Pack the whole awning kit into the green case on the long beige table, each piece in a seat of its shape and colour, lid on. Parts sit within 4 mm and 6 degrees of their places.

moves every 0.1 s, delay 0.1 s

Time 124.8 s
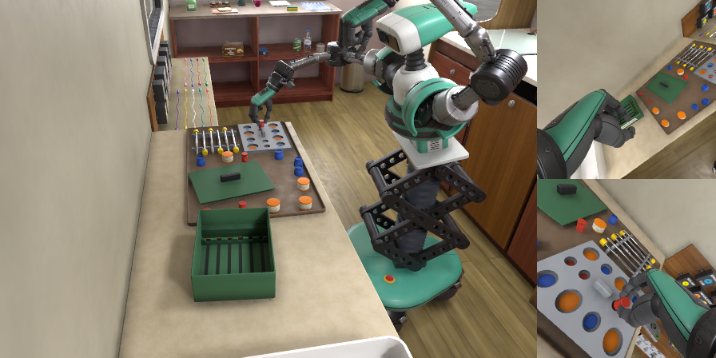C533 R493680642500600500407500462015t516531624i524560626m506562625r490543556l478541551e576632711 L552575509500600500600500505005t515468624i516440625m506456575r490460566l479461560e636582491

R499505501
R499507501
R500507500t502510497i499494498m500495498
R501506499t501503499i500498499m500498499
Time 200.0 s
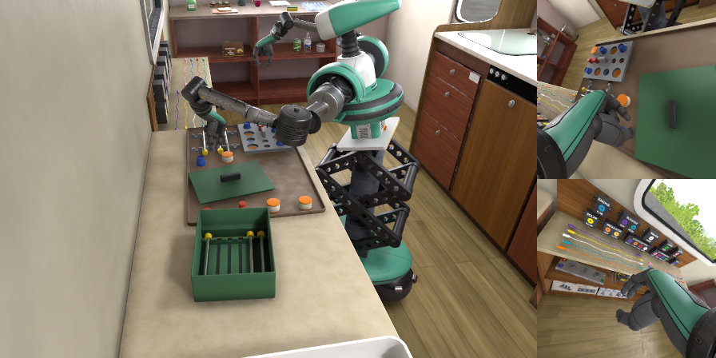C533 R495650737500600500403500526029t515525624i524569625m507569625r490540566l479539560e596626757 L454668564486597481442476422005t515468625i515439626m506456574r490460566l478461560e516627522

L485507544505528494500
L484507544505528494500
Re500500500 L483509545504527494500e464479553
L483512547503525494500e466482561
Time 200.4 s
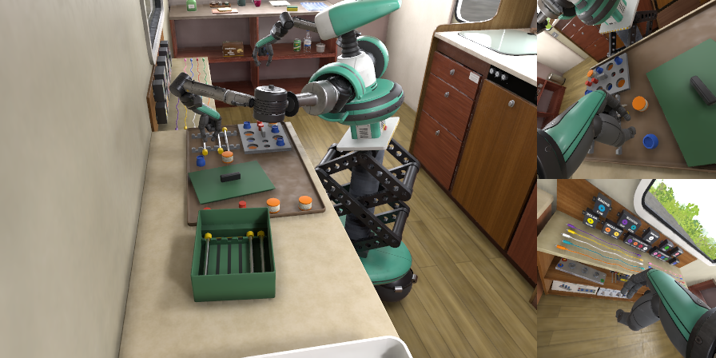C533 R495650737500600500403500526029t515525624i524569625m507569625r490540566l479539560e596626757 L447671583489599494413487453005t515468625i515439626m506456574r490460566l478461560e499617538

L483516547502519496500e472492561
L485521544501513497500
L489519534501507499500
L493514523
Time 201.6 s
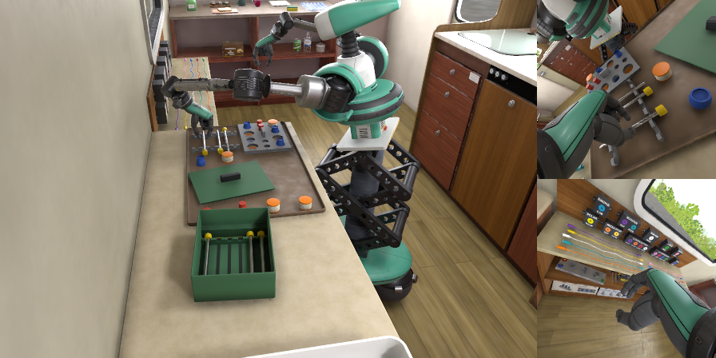C533 R495650737500600500403500526029t515525624i524569625m507569625r490540566l479539560e596627757 L438683609497600499402496482005t515468625i515439626m506456574r490460566l478461560e484617571

L499512499t500497500i501504500
L500508500t500495500i501506500
Lt500495500i501506500
L500501500t499495500i500507500
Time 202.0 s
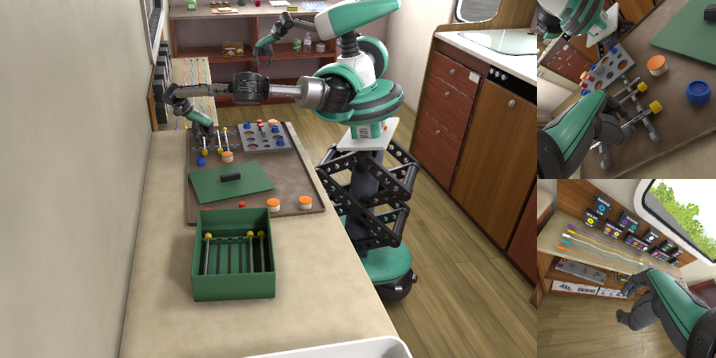C533 R494650737500600500403500526029t515525624i524569625m507569625r490540566l479539560e596627757 L438690609497600499402497483001t516465625i516442626m506456574r490460566l478461560e484620571

Lt500497499i500504499
Lt500493497i501508497m500500498r500499498l501499498
Lt501491496i502509496m500500497r500500497
Lt501490497i502511496m500500497l501499497
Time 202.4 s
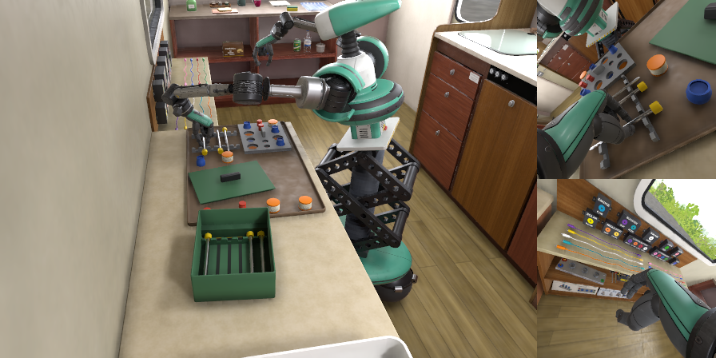C533 R495650737500600500403500526029t515525624i524569625m507569625r490540566l479539560e596627757 L438690609497600499402497483000t515464625i516444626m506456573r490460565l479461559e484620572

Lm500500497r500500497
L501498500m500500497r500500497l500500498
L501490500m500500497r500500497l500500498
L501480498500499501500
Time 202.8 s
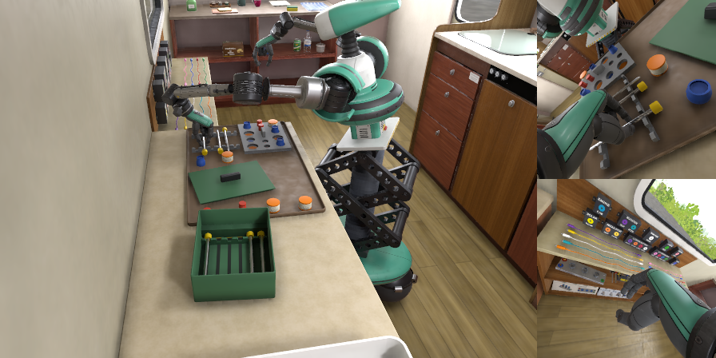C533 R495650737500600500403500526029t515525624i524569625m507569625r490540566l479539560e596627757 L438690609497600499402497483000t515463624i516444626m506456570r490460562l479460556e484620571

L504473487500493502500m500500497r500499497l500499498
L508472473499485504500
L512476461498478506500i501510497m500500497r500499497l500499498
L515480454497474506500
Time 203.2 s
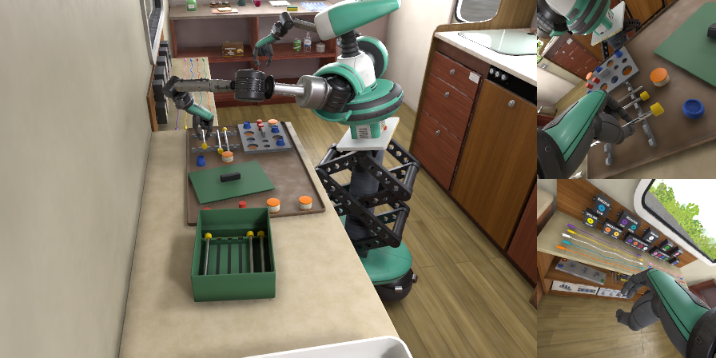C533 R494650737500600500403500526029t515525624i524569625m507569625r490540566l479539560e596627757 L439681605494600498403494476000t515464624i516445626m507456566r490459559l478459554e487614561

L516482452497472506500m500499498r500499498l500499498
L515482452496472506500
L515483453495472505500
L515484453495472504500
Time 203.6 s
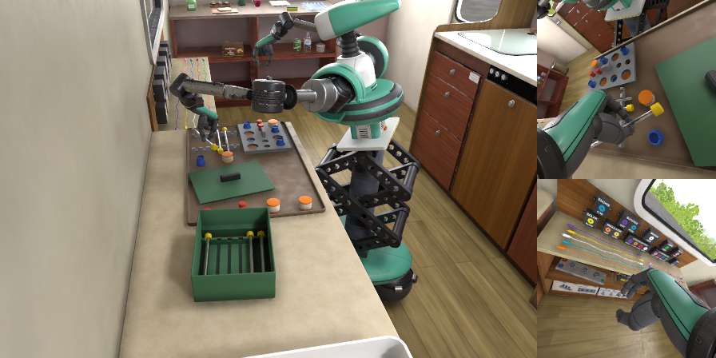C533 R494650737500600500403500526029t515525624i524569625m507569625r490540566l479539560e596627757 L445673585486599490421483441000t515464625i516445626m507455564r490458556l478458551e502614535

L514487453495472503500
L513489452495472502500
L513491451497472500500
L513493451499472499500
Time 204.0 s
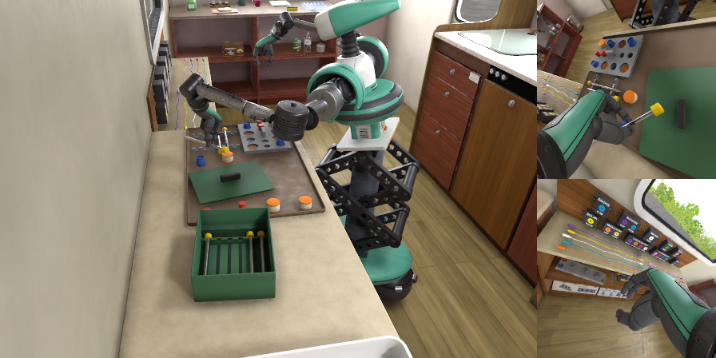C533 R495650737500600500403500526029t515525624i524569625m507569625r490540566l479539560e596627757 L452666562487596477458473413000t515464625i516445626m507455563r490458556l478458551e517627521

L513495451499472499500e524531491
L513496451499472500500
L513497450499472500500
L513498450499472499500e519518497
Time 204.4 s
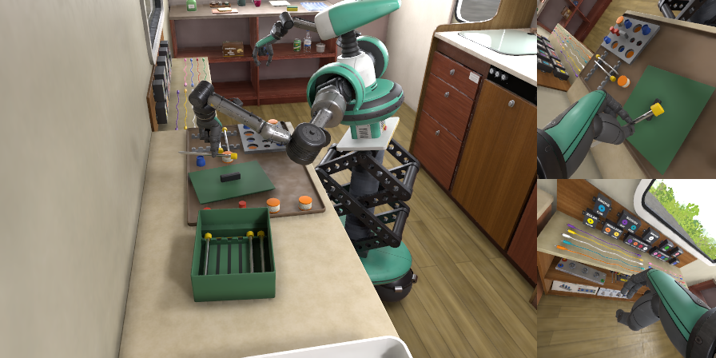C533 R495650737500600500403500526029t515525624i524569625m507569625r490540566l479539560e596627757 L458664541498596473497473404000t515464625i516445626m507455563r490458556l478458551e528643517

L512499450499472499500e521505494
L512499450499472499500e523496492
L513498450499472499500e522495493
L513497450500472500500e520494494
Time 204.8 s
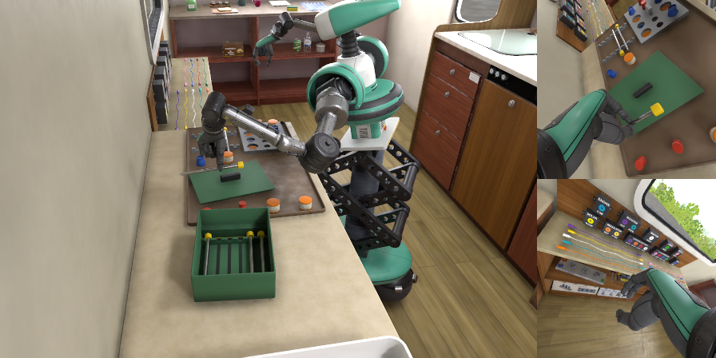C533 R494650737500600500403500526029t515525624i524569625m507569625r490540566l479539560e596627757 L464664520510596475538473411000t515464625i516445626m507455563r490458556l478458551e538647514

L513498449501472501500
L513498449502472502500
L513497449503473504500
L513497449503473505500
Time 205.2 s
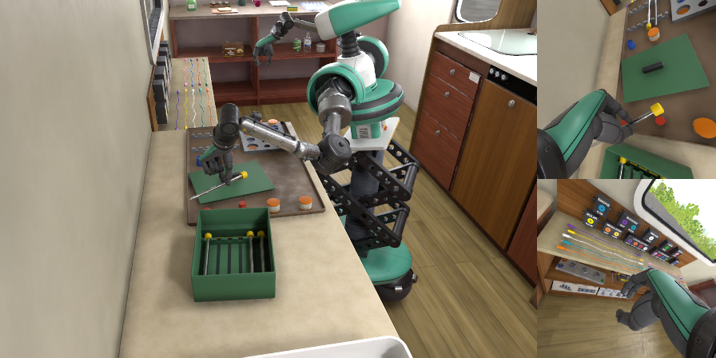C533 R495650737500600500403500526029t515525624i524569625m507569625r490540566l479539560e596627757 L471663498518597484572476435000t515464625i516445626m507455563r490458556l478458551e546648513

L514497449503472506500e511501499
L515498449503472507500
L515499449502472508500t503490497m500500499r500499500
L514503451501473509500
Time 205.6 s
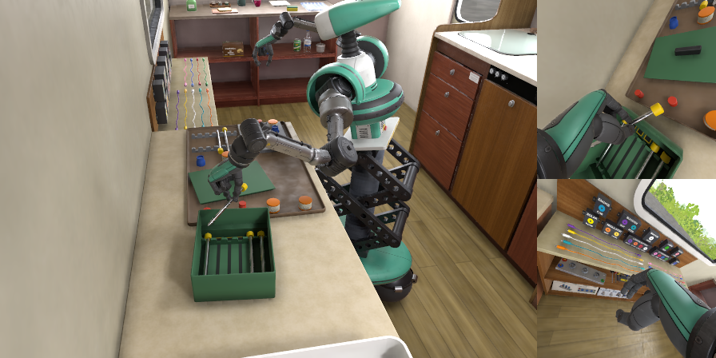C533 R495650737500600500403500526029t515525624i524569625m507569625r490540566l479539560e596627757 L477663477513599497594487469000t515464625i516445626m507455563r490458556l478458551e550649513

L512512459500477508500
L509522468499482506500
L505530480499489504500
L502533490499495502500
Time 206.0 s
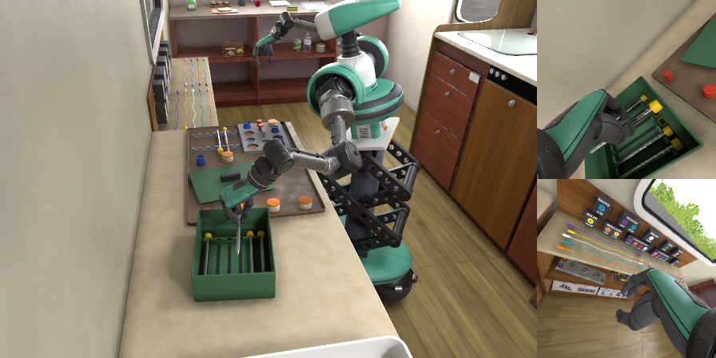C533 R495650737500600500403500526029t515525624i524569625m507569625r490540566l479539560e596627757 L483669459502600501600498503000t516464625i516445626m507455563r490457556l478458551e554654514

L501529496499498501500
L500522499
L500511500t500489497
hold
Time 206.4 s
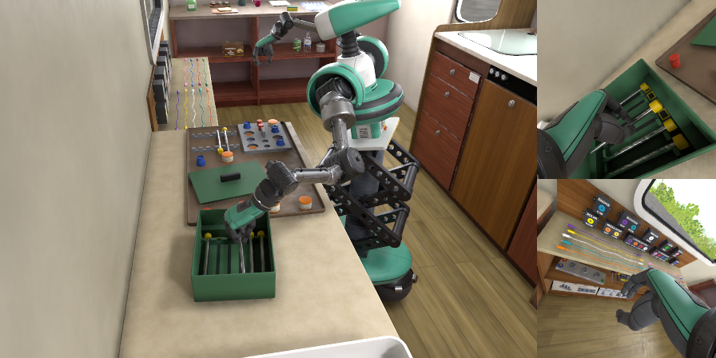C533 R495650737500600500403500526029t515525624i524569625m507569625r490540566l479539560e596627757 L483682457500600500600500508000t516464625i516445626m507455563r490457556l478458551e557659516

L500499500
hold
hold
L499500500500499499500
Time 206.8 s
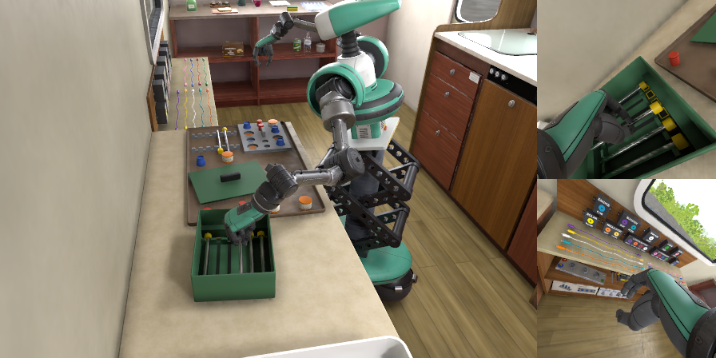C533 R495650737500600500403500526029t515525624i524569625m507569625r490540566l479539560e596627757 L483683456500600500600500508000t515464625i516445626m507455563r490457556l478458551e557660517

L499503500500498499500
L500507500
L500510500
L500510500
